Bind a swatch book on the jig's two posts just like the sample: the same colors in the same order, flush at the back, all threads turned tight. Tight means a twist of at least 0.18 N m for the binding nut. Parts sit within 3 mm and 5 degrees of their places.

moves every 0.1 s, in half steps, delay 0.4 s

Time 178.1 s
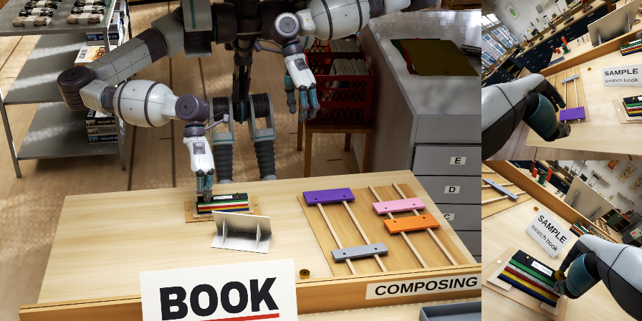C530 R473739607500600501512501401013t521535653i524581655m509555587e366687687 L543690642500600500451500587038t521471653i530413655m506413655e638617705

Rt493510499i506491499
Rt504512499i499489498
Rt511514499i494487497
Rt513508500i494489497
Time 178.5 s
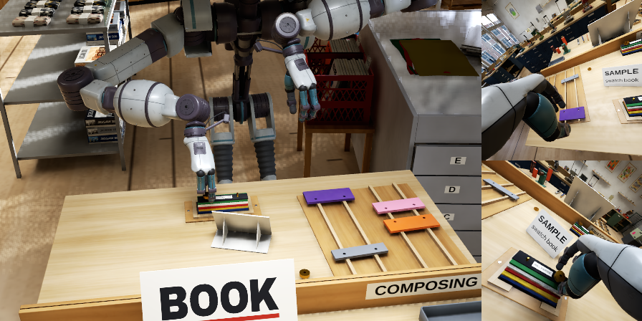C530 R473739607500600501512501401010t508536653i537579655m509555587e367687686 L544690642500600500451500587038t521471653i530413655m506413655e638617705

Ri494490497
Rt512507499i494491496
Rt512507498i493491496
Rt513508497i492490495
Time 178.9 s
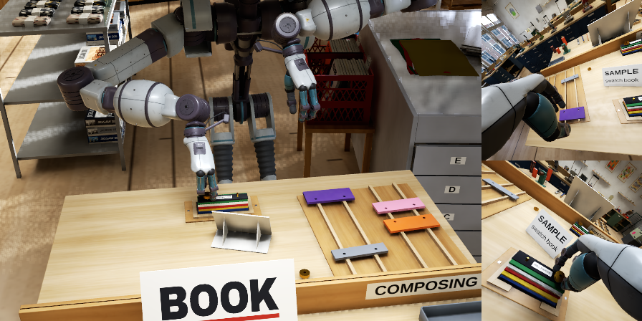C530 R473739607500600501512501401000t506546653i540572655m509555587e366687686 L544690642500600500451500587038t521471653i530413655m506413655e638617705

Rt514509497i492490495
Rt514510497i493489496
Rt514512496i495488496
Ri496488496
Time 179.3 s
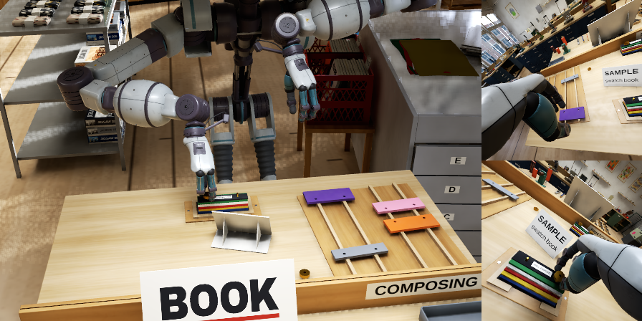C530 R473739607500600501512501401002t509543653i535575655m509555587e366687686 L544690642500600500451500587038t521471653i530413655m506413655e638617705

Rt506498500i497501500
Rt503496500i498504500
Rt502495500i500506500
Rt499497500i502504500
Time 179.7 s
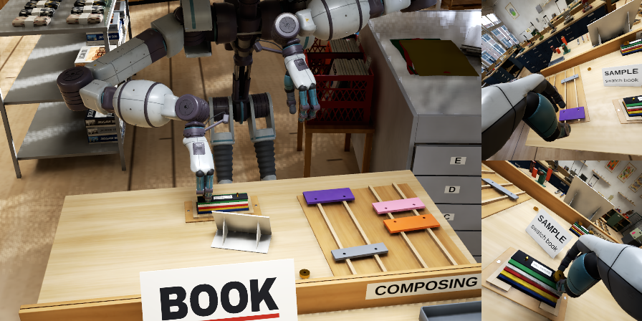C530 R473739607500600501512501401007t517539653i526578655m509555587e366687687 L543690642500600500451500587038t521471653i530413655m506413655e638617705

Rt492500500i508501500
Rt486504500i514495500
Rt484509500i516491500
Rt489509500i510491500
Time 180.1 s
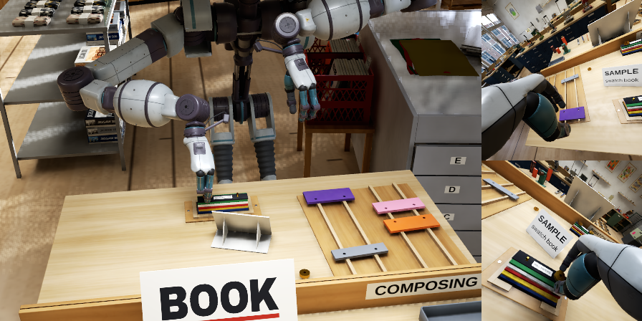C530 R473739607500600501512501401014t521534653i523582654m509555587e366687686 L544690642500600500451500587038t521471653i530413655m506413655e638617705

Rt499511500i501490499
Rt508513499i494488497
Rt512514498i493486496
Rt512507499i494490496
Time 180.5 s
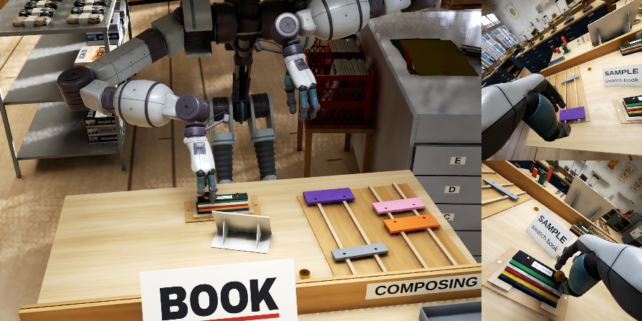C530 R473739607500600501512501401007t505539654i540577655m509555587e367687686 L544690642500600500451500587038t521471653i530413655m506413655e638617705

Rt512506499
Rt513506499i494491496
Rt513508498i493490496
Rt513509497i492490495
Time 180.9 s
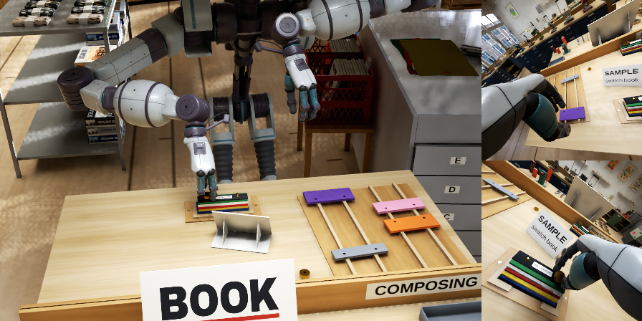C530 R473739607500600501512501401000t506547653i539572655m509555587e367687686 L544690642500600500451500587038t521471653i530413655m506413655e638617705

Rt513510496i493489495
Rt513512496i494488496
Ri495488496
Rt510514496
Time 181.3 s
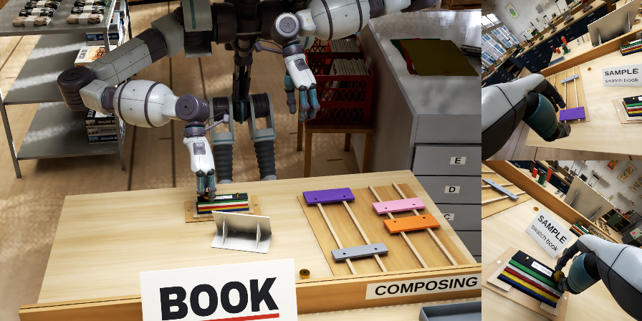C530 R473739607500600501512501401003t511541654i534575655m509555587e366687686 L544690642500600500451500587038t521471653i530413655m506413655e638617705

Rt503498499i497502499
Rt501496499i499505500
Rt500496499i501505500
Rt494498500i506503500
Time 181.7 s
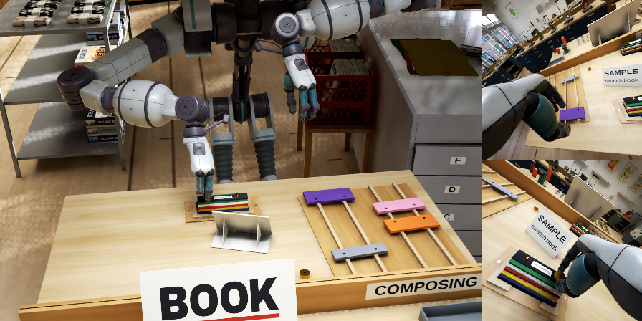C530 R473740607500600501512501401008t520538654i525578655m509555587e366687687 L543690642500600500451500587038t521471653i530413655m506413655e638617705

Rt487502500i512498500
Rt483507500i515493500
Rt486509500i513491500
Rt496510500i505491499
